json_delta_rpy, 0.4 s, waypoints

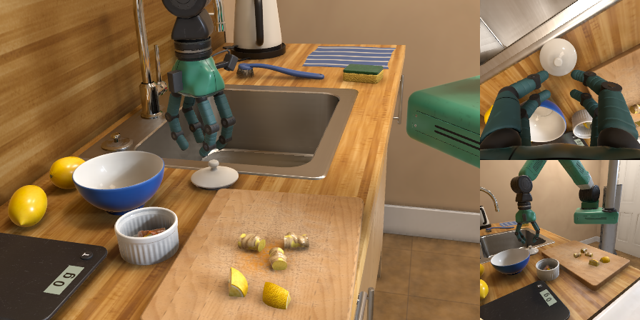R 366 438 87, 0 0 -100, -95 -32 0, 34, tips 18 -25 147, 18 25 146, -18 25 146, -18 -25 147. Camera -473 777 459, 82 -40 -41, -46 -88 -6

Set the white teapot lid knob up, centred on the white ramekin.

{"arm": {"position": {"x": 5.9, "y": -6.7, "z": -12.4}, "rotation": {"roll": -0.3, "pitch": -0.2, "yaw": 0.0}, "thumb": {"thumb_x": 0.0, "thumb_y": 0.3, "thumb_z": -0.2}, "index": {"index_x": 0.0, "index_y": 0.4, "index_z": 0.1}, "middle": {"middle_x": 0.0, "middle_y": -0.3, "middle_z": 0.1}, "ring": {"ring_x": 0.0, "ring_y": -0.3, "ring_z": 0.1}}}
